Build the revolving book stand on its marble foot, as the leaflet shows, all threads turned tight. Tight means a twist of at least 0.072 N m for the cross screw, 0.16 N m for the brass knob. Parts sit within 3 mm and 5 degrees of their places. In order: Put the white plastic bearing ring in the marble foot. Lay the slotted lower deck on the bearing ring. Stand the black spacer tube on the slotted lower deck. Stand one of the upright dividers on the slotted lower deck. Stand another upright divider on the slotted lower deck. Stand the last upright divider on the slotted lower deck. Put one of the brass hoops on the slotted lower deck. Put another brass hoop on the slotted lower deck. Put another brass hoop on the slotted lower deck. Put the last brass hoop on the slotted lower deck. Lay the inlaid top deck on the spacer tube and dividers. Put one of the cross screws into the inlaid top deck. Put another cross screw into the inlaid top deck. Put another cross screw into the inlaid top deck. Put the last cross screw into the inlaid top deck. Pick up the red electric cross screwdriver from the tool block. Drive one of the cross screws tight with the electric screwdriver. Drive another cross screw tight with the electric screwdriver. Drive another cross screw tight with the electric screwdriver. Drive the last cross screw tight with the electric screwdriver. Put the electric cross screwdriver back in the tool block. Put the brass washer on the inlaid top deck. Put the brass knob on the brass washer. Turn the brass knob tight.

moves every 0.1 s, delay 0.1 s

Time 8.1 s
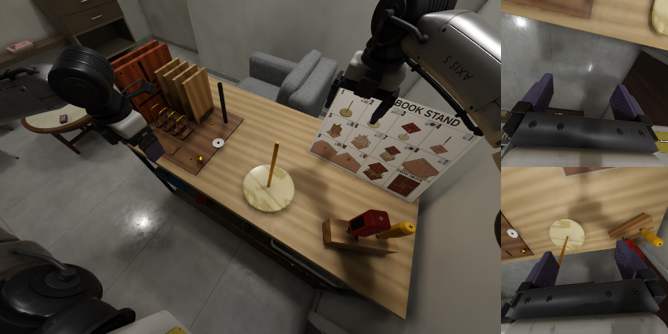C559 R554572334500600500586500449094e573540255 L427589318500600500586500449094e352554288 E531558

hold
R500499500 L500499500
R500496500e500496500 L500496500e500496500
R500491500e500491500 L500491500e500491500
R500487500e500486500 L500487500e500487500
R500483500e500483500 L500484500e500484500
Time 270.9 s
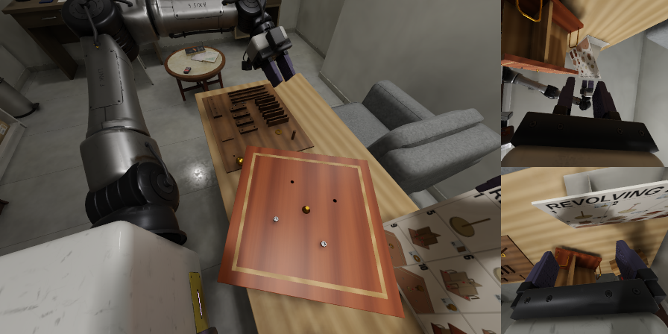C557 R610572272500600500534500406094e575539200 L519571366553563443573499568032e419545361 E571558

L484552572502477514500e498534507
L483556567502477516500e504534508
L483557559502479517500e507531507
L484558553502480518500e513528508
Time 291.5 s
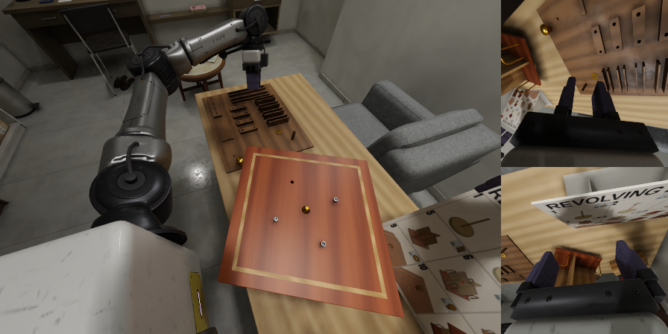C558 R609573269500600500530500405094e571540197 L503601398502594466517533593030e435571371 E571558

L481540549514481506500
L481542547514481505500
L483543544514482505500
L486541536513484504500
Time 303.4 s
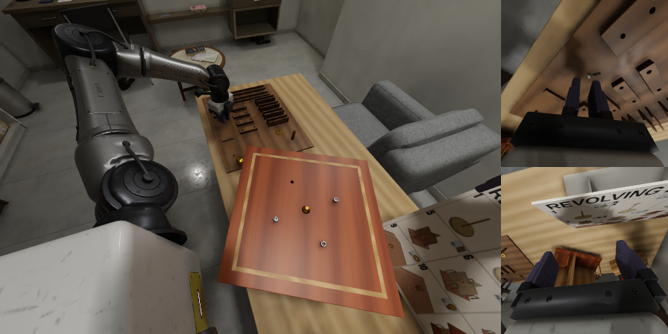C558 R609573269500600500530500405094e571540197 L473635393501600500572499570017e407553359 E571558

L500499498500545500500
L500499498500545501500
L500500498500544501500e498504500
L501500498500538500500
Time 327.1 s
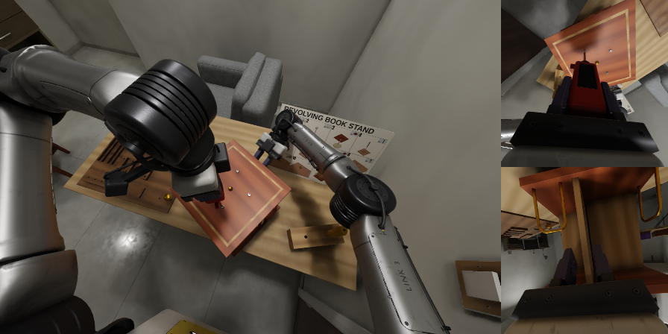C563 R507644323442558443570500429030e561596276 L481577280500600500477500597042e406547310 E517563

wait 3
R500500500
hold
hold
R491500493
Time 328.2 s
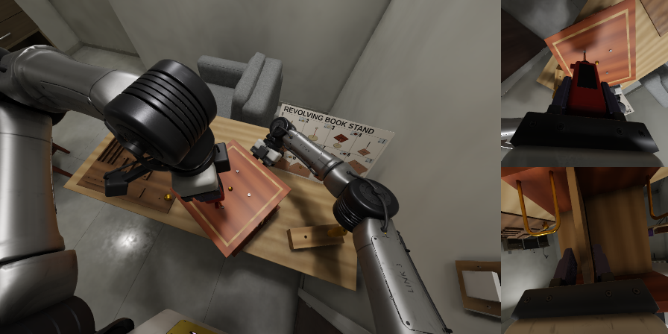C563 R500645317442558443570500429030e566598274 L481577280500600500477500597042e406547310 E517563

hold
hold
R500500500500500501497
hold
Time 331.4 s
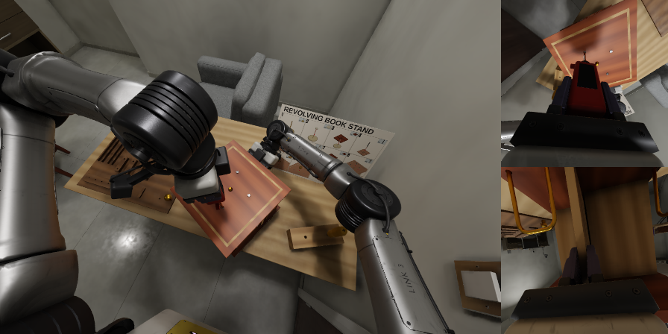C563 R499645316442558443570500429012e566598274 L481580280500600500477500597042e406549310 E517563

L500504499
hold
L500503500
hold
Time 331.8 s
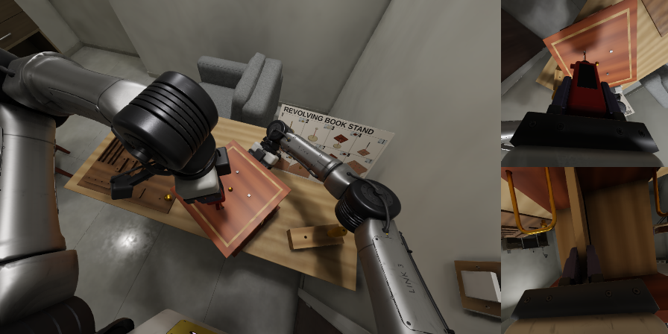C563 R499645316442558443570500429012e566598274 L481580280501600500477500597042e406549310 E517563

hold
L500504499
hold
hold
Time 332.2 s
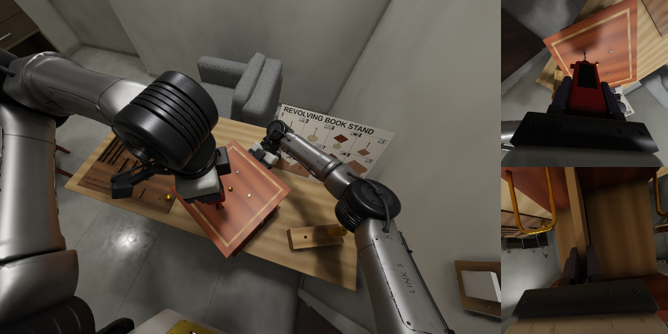C563 R499645316442558443570500429012e566598274 L481580280500600500477500597042e406549310 E517563

L500503500
hold
hold
L499504500
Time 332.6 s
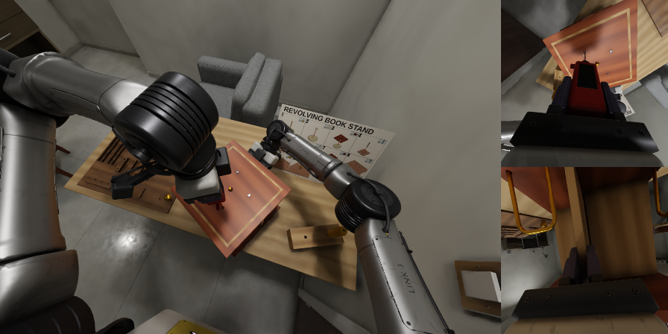C563 R499645316442558443570500429012e566598274 L481580280500600500477500597042e406549310 E517563

hold
hold
L500503499
hold
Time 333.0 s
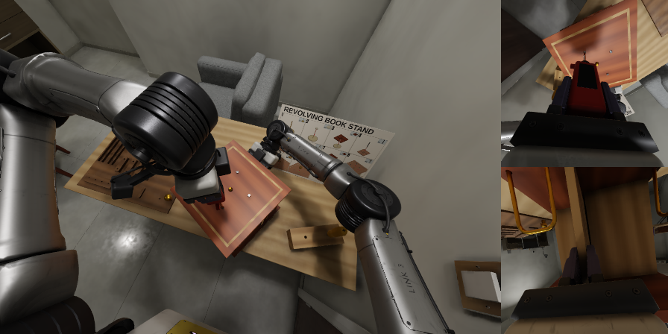C563 R499645316442558443570500429012e566598274 L481580280501600500477500597042e406549310 E517563

L500503500
hold
L500504500
hold
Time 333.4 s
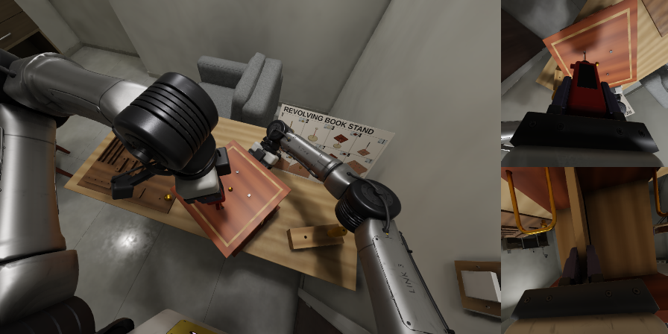C563 R499645316442558443570500429012e566598274 L481580280500600500477500597042e406549310 E517563

hold
hold
hold
hold
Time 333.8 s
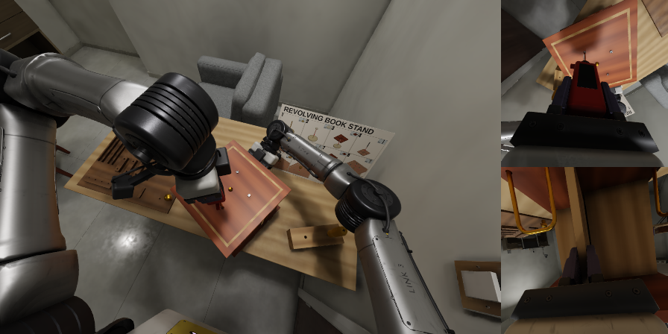C563 R499645316442558443570500429012e566598274 L481580280500600500477500597042e406549310 E517563

hold
hold
hold
hold
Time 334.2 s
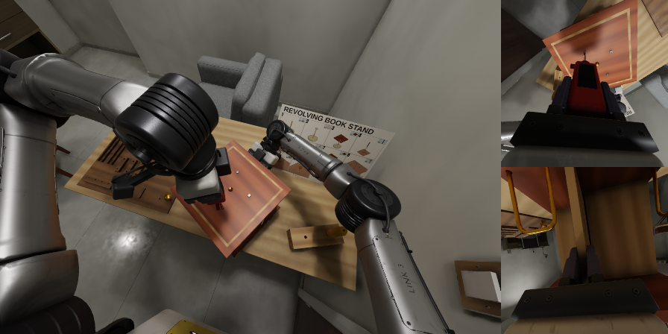C563 R499645316442558443570500429012e566598274 L481580280500600500477500597042e406549310 E517563

L500504499
hold
hold
hold
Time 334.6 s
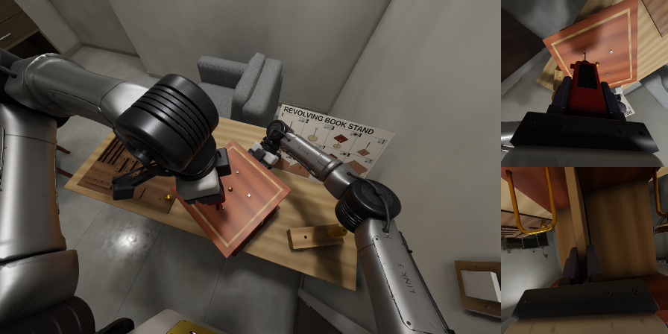C563 R499645316442558443570500429012e566598274 L481580280500600500477500597042e406549310 E517563

hold
hold
hold
L500504500
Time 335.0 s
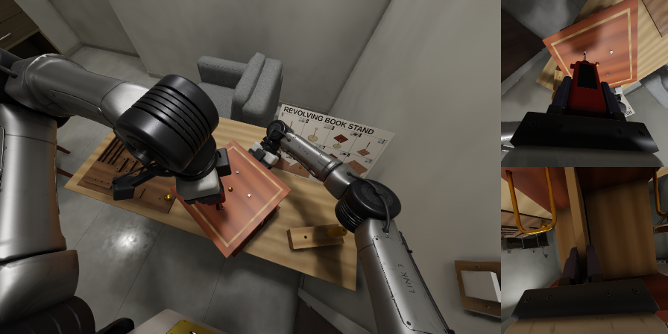C563 R499645316442558443570500429012e566598274 L481580280500600500477500597042e406549310 E517563

hold
hold
hold
hold
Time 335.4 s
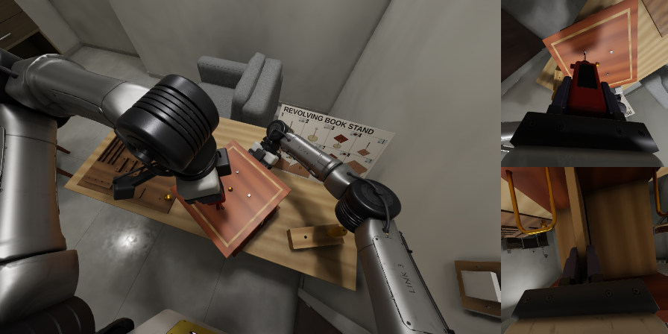C563 R499645316442558443570500429012e566598274 L481581280500600500477500597042e406550310 E517563

hold
hold
hold
hold
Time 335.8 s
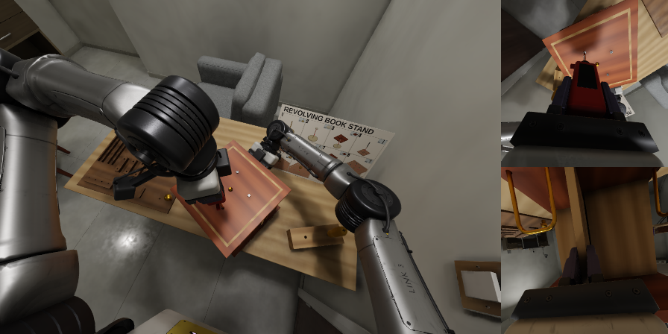C563 R499645316442558443570500429012e566598274 L481581280500600500477500597042e406550310 E517563

L500504500
hold
hold
hold
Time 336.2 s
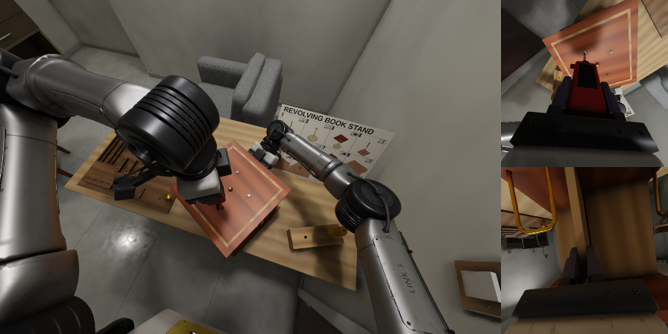C563 R499645316442558443570500429012e566598274 L481581280500600500476500597042e406550310 E517563

hold
hold
hold
L500504499
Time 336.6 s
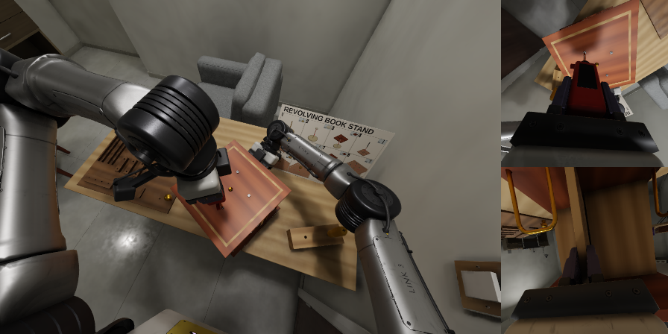C563 R499645316441557443570500428012e566598274 L481581280500600500475500597042e406549310 E517563

hold
L500503499
hold
L500504500
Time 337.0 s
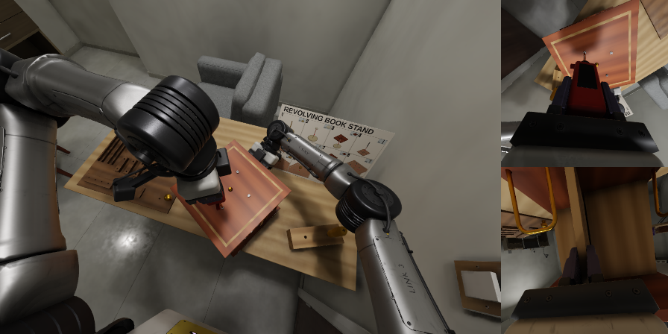C563 R499645316441558443570500428012e566598274 L481581280500600500475500597042e406549310 E517563

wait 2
L500502499
L500500499
L500499499500499500500
L500499500500495500500
L500498500499491500500
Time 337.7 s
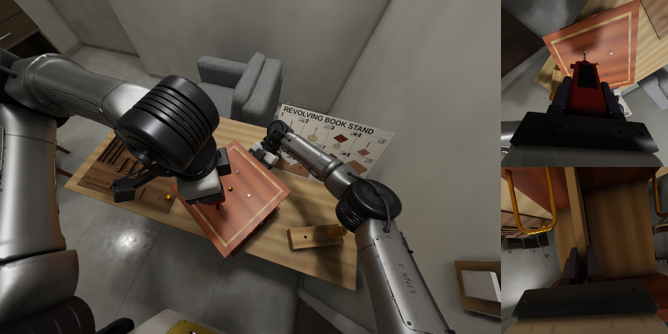C563 R499645316441558443570500428012e566598274 L481581280500600500472500596042e406549310 E517563

L500498500499487500500
L500498500500486500500
L500498500500487500500
L500498500500489500500
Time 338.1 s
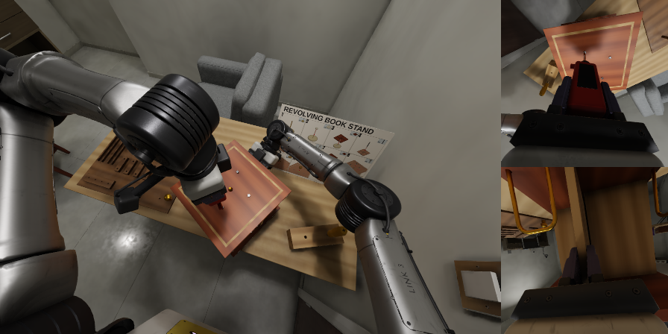C563 R499645316442558443570500429012e566598274 L481580280500600500454500589042e406548310 E517563

L500498500500491500500
L499495500500495500500
L500491500500499500500
L502483502500505500500
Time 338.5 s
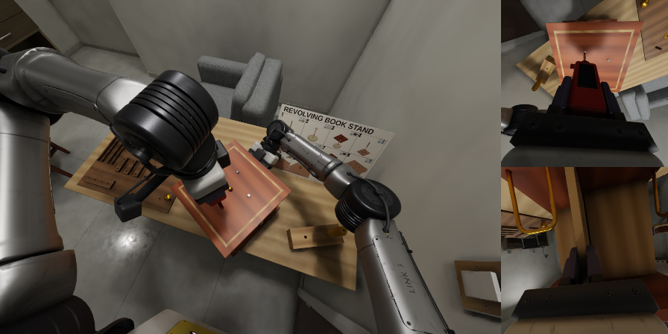C563 R499645316442558443570500429012e566598274 L481578280500600500447500585042e406546309 E517563

L506477504500510500500
L513472507500517500500
L521473510500524500500e520483501
L526486511500527500500e523484501
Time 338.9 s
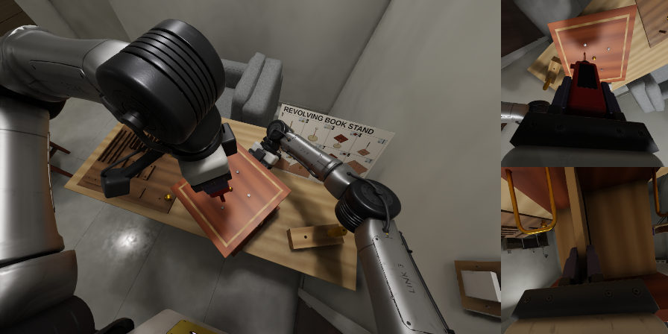C563 R499645316442558443570500429012e566598274 L486567283500600499469500595042e412541310 E517563

L528502512500527500500e525497505
L526516512501524500500
L522523511501519499500
L514522508500513499500
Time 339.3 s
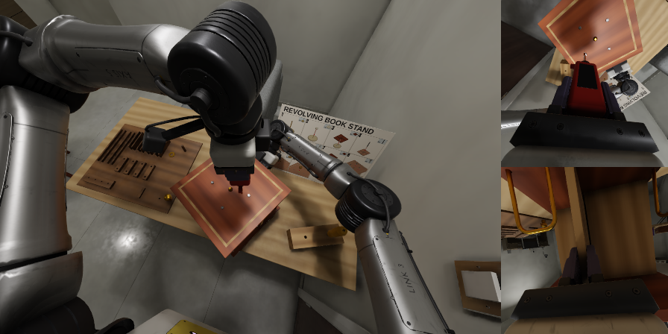C563 R499645316442558443570500429012e566598274 L497572288500600500505500600042e422543313 E517563

L507517505500508500500
L502509502500504500500
L501503500
L500500500
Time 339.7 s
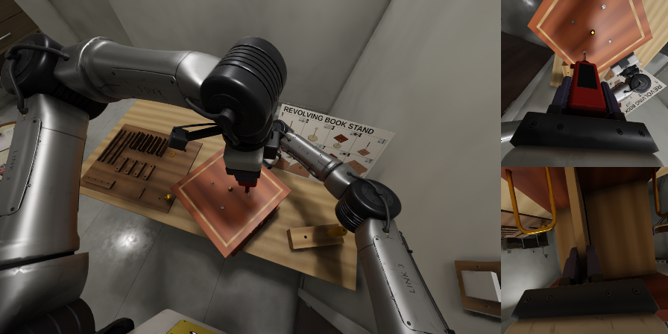C563 R499645316442558443570500429012e566598274 L499577289500600500512500599042e423547314 E517563

hold
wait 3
L500500500
L500502500
L500503500
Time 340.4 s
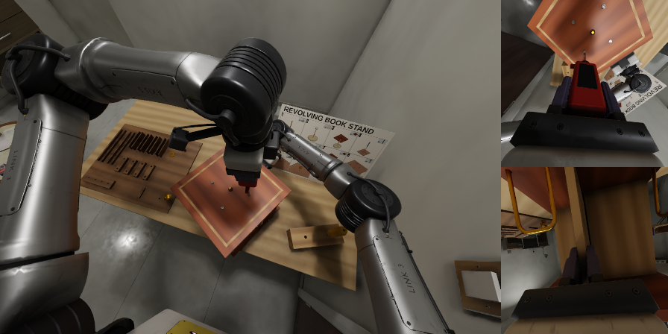C563 R499645316442558443570500429012e566598274 L499577289500600500512500599042e423547314 E517563

L499503500
L499504500
L500504500
L500505500
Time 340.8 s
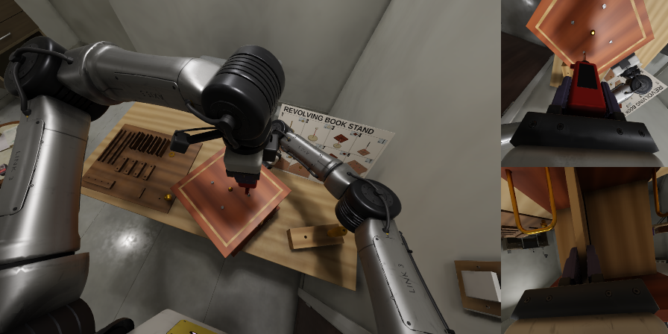C563 R499645316442558443570500429012e566598274 L499579289500600500512500599042e423549314 E517563

L500505500
hold
hold
L499504500
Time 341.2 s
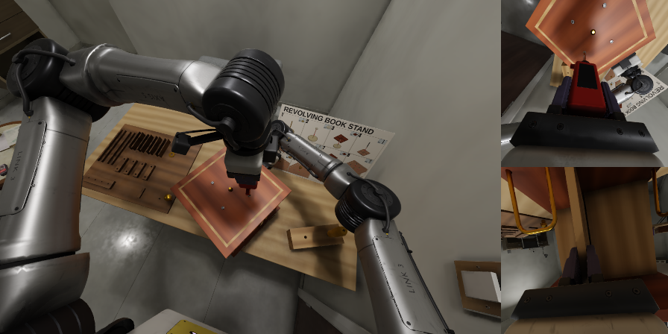C563 R499645316442557443570500429012e566598274 L499580289501600500512500599042e423549314 E517563

hold
hold
hold
hold
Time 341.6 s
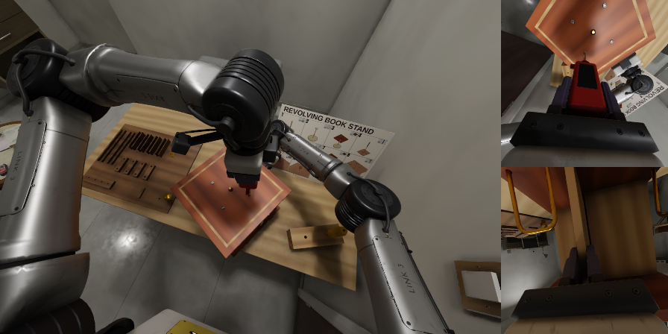C563 R499645316442557443570500429012e566598274 L499580289501600500512500599042e423549314 E517563

L499504500
hold
hold
hold
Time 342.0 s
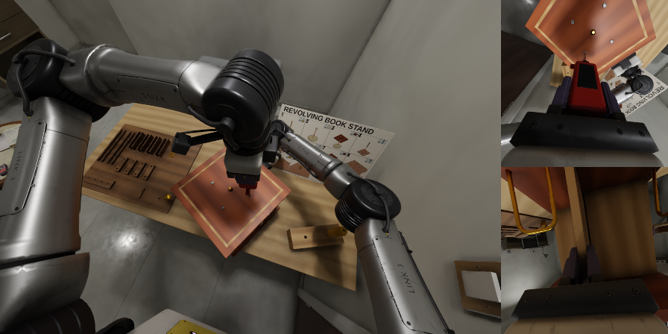C563 R499645316442557443570500429012e566598274 L499580289501600500512500599042e423549314 E517563

L499504500
hold
hold
L499504500
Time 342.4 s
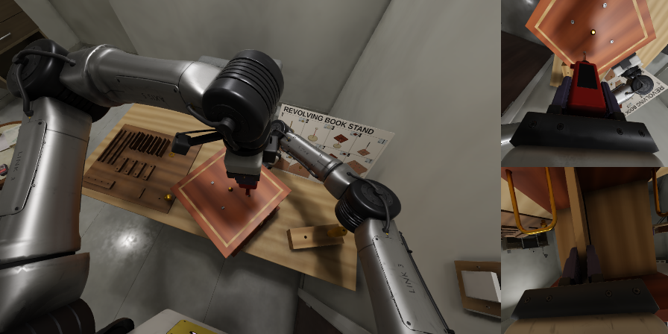C563 R499645316442557443570500429012e566598274 L499580289501600500512500599042e423549314 E517563

hold
hold
L499504500
hold
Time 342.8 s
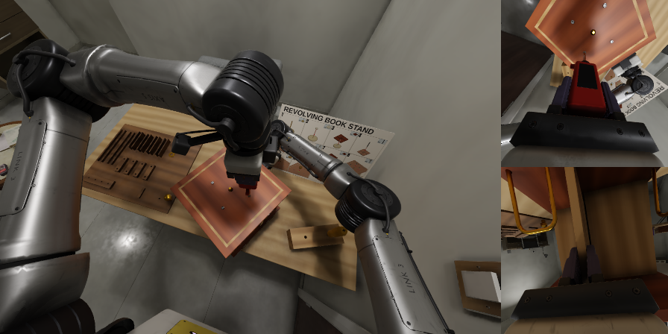C563 R499645316442557443570500429012e566598274 L499580289501600500512500599042e423549314 E517563

hold
L500504500
hold
L499504500
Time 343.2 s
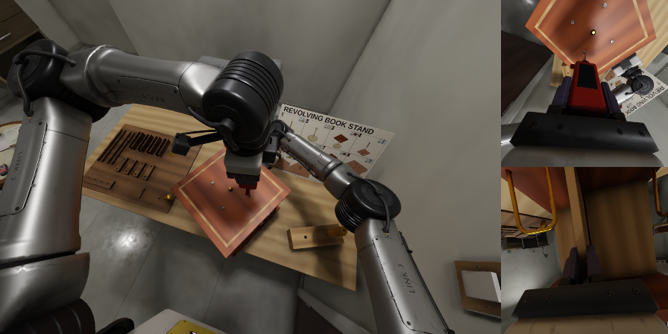C563 R499645316442557443570500429012e566598274 L499580289501600500512500599042e423549314 E517563

hold
L499504500
hold
hold
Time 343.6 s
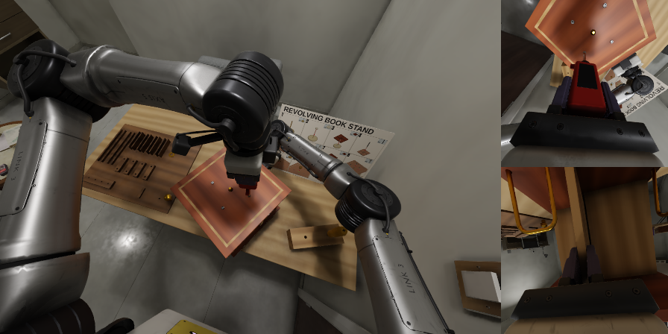C563 R499645316442557443570500429012e566598274 L499580289501600500512500599042e423549314 E517563

L499504500
hold
hold
L499504500
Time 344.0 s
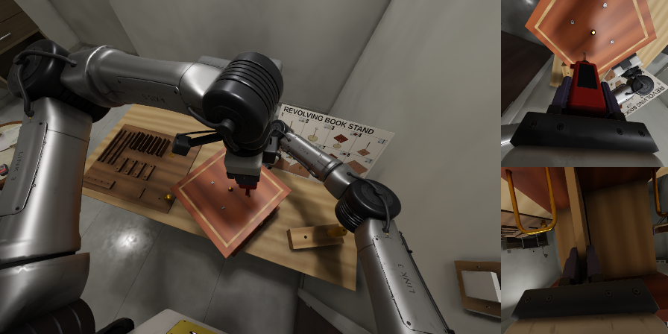C563 R499645316442557443570500429012e566598274 L499580289501600500512500599042e423549314 E517563

hold
hold
L500504500
hold
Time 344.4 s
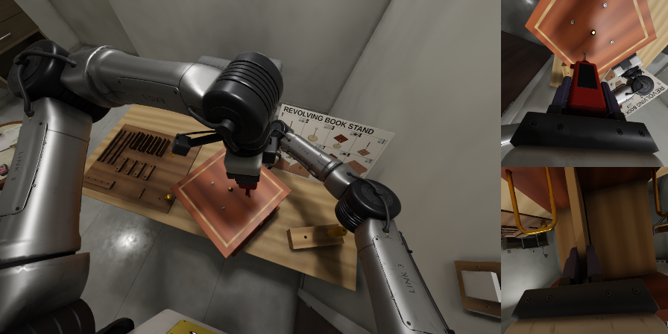C563 R499645316442557443570500429012e566598274 L499580289501600500512500599042e423549314 E517563

L499504500
L499504500
hold
hold
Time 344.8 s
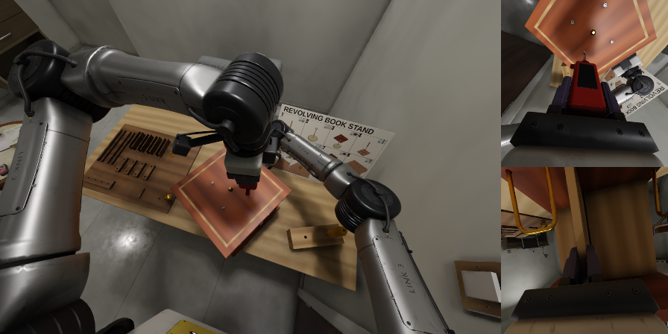C563 R499645316442557443570500429012e566598274 L499581289501600500512500599042e423549314 E517563

hold
L499505500
hold
hold
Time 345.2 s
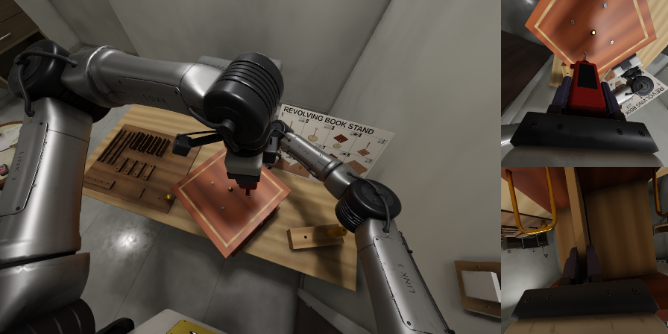C563 R499645316441557443570500429012e566598274 L499581289501600500511500599042e423549314 E517563

hold
L499504500
hold
hold
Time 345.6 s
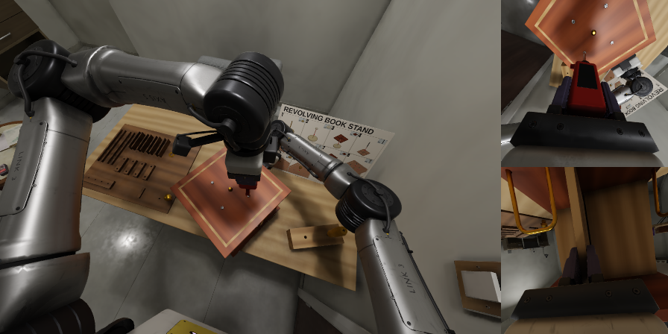C563 R499645316441557443570500428012e566598274 L499581289500600499510501600042e423549314 E517563

hold
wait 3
L499501500
L499499500
L500498500501499500500
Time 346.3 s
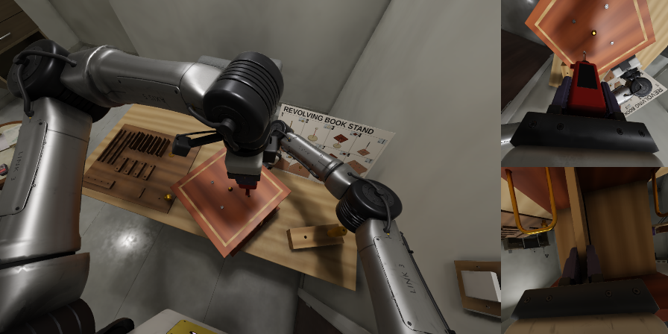C563 R499645316441558443570500428012e566598274 L499580289500600499510500600042e423549314 E517563

L500498500501494501500
L500498500500490501500
L500498500500487500500
L500498500500486500500
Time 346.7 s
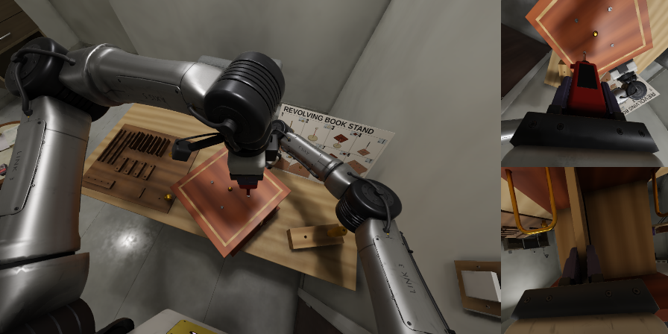C563 R499645316442558443570500428012e566598274 L499580289500600500496500600042e423548314 E517563

L500498500500486500500
L500497501500489500500
L499496501500493500500
L499493500500496500500
